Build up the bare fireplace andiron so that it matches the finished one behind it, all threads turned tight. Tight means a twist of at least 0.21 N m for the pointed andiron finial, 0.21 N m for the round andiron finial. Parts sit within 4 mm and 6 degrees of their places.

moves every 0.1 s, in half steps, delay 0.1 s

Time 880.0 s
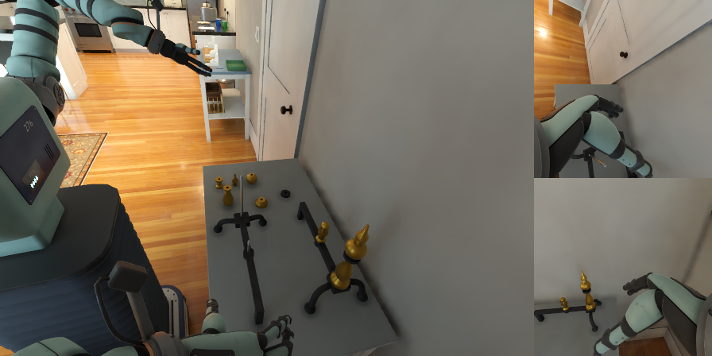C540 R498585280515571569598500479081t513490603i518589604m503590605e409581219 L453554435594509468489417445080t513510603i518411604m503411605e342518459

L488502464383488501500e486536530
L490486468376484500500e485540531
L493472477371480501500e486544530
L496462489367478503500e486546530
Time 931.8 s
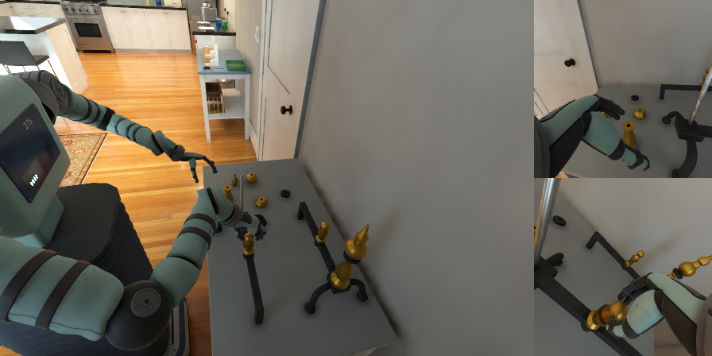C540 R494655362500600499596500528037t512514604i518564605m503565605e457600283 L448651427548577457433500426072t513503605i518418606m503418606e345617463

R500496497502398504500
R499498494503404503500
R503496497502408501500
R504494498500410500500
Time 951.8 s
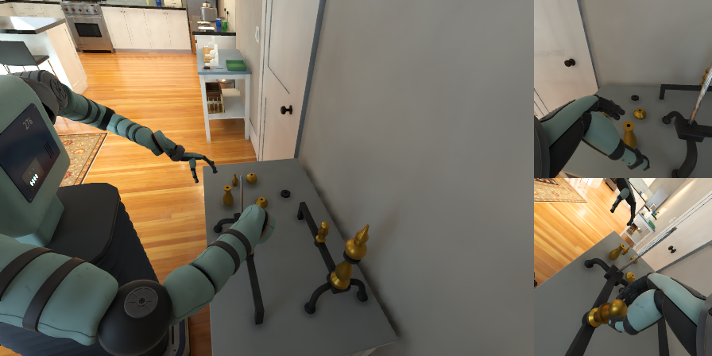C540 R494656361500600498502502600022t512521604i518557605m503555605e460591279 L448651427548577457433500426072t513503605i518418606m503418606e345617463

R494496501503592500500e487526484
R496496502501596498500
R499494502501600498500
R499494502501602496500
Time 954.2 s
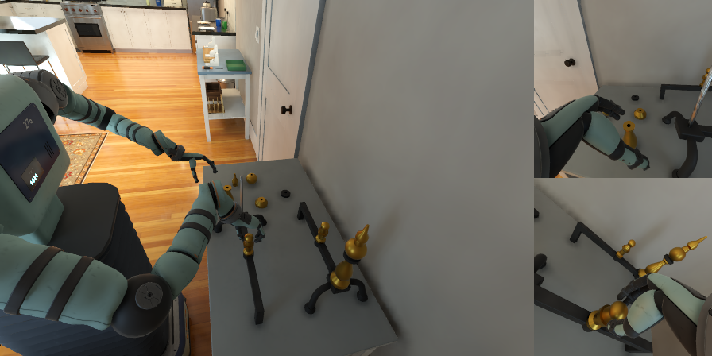C540 R494656362500600499600500506036t510515604i518564606m503563606e455604287 L448651427548577457433500426072t513503605i518418606m503418606e345617463

R497498497502396501500
R497498497502398501500
R498496496500402503500
R500496497500406503500
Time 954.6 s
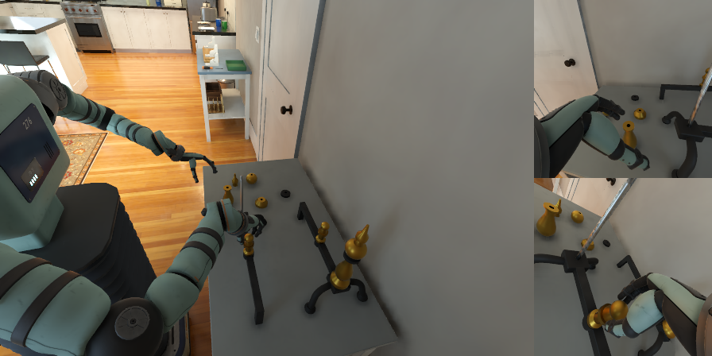C540 R493656362500600499566501575038t512514605i518564606m504565605e457595275 L448651427548577457433500426072t513503605i518418606m503418606e345617463

R504496498502406501500
R503494500503406503500
R497494500504432501500
R494494501503470500500
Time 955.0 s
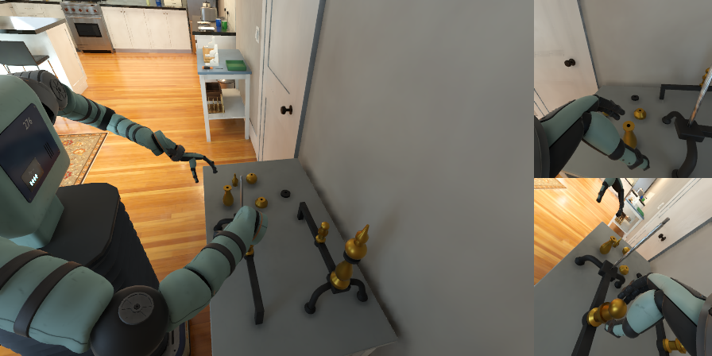C540 R494656361500600499494501600038t512514605i518564606m504565605e459593280 L448651427548577457433500426072t513503605i518418606m503418606e345617463

hold
R498496499
hold
Rt500502500i500498500m500499500
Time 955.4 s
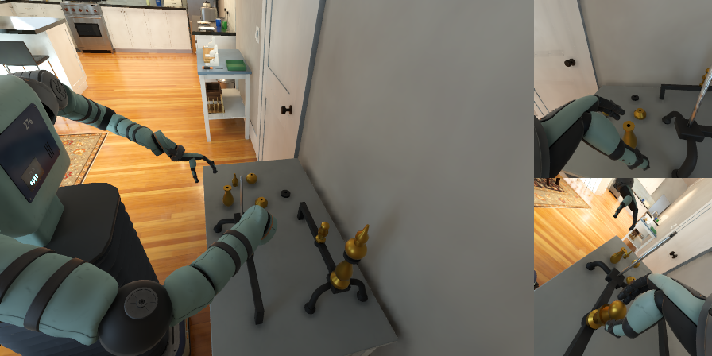C540 R494656362500600500487500599038t512514605i518564606m504565605e459593281 L448651427548577457433500426072t513503605i518418606m503418606e345617463

Rt500506500i500495500m500495500
Ri500494500
R498498499500502500500t500505500i500494500m500495500
R498498499500504500500t500502500i500494500m500495500
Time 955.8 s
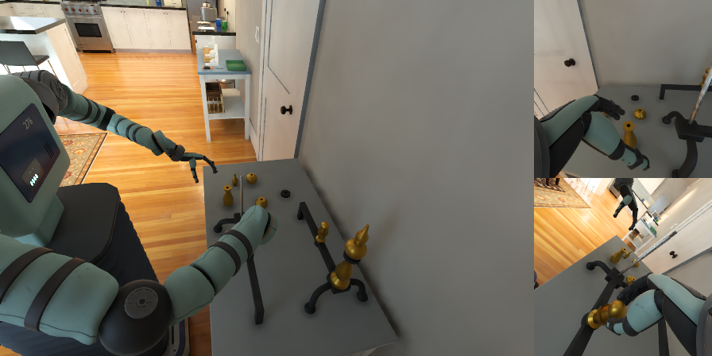C540 R494656362500600500487500599030t512518605i517560606m504561605e459593281 L448651427548577457433500426072t513503605i518418606m503418606e345617463

R498498499500504500500t500499500i500499500
R498496499500504500500m500495501
R498496499500510500500m500495500
R500498497500518500500t501506499i500494499m500499499
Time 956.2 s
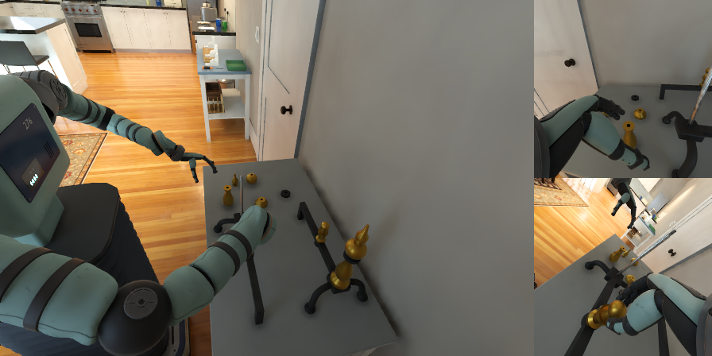C540 R494656362500600500490500600027t512518605i518558606m504557606e459593281 L448651427548577457433500426072t513503605i518418606m503418606e345617463

R498498496500536500500t502513497i500490498m500498498
R497498497500556500500t502518496i500487497m500496498
R498496499501562498500t503518495i499487496m500495498
R497496497501560498500
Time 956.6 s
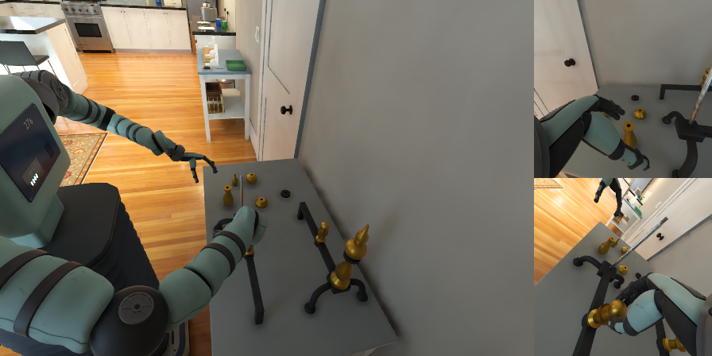C540 R494656362500600499523501597023t511520604i519556606m504556605e460589276 L448651427548577457433500426072t513503605i518418606m503418606e345617463

R496496499500560500500t504513497i499490497m500496499
R497496500500560500500
R498494499501542498500t504514496i499488496m500495498
R498494499501518498500t505517496i499487496
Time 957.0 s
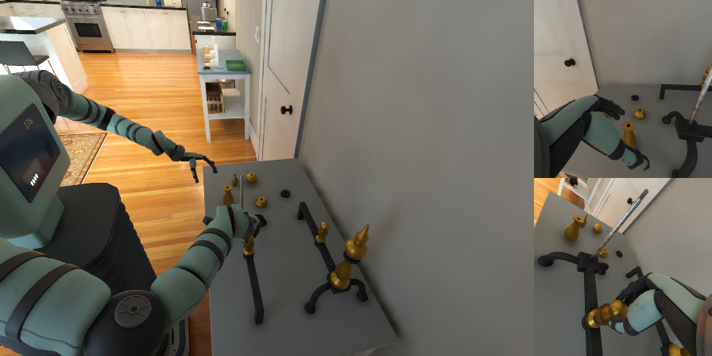C540 R494656362500600499559501581023t510521604i518556606m503556605e459590275 L448651427548577457433500426072t513503605i518418606m503418606e345617463

Rt505516496
Rt504512497i499490497m500497499
hold
Rt504514497i499489497
R497494500t504516496i499488496m501496498
R494492501t504517495i499487495
hold
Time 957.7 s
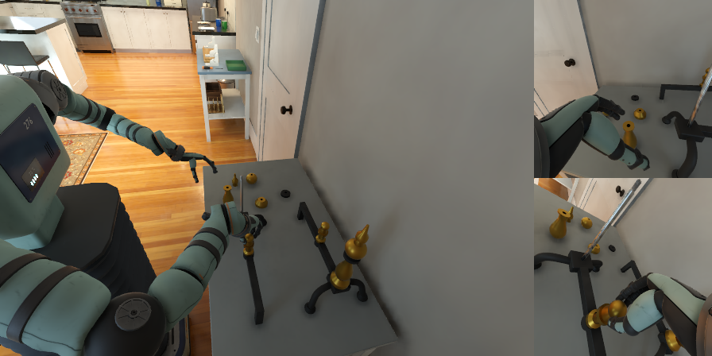C540 R494656362500600500565500576023t511520604i518556606m504556605e459591275 L448651427548577457433500426072t513503605i518418606m503418606e345617463

Ri499487496
Rm500495498
hold
R497492500500508500500
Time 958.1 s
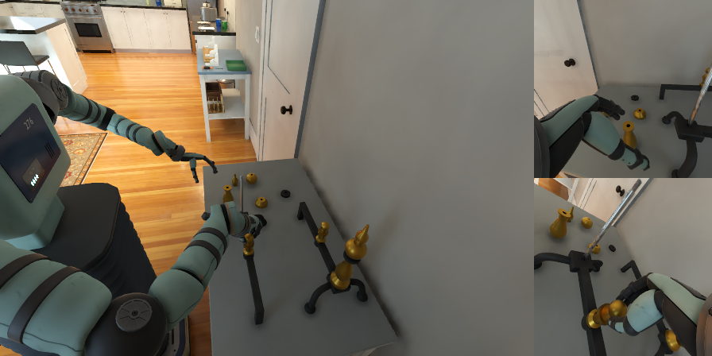C540 R494656362500600499565500576023t511521604i518557605m504556605e459591275 L448651427548577457433500426072t513503605i518418606m503418606e345617463

R497492500500524500500
R497492500501540498500
R497492500501550498500t506516496
R498492499501554498500
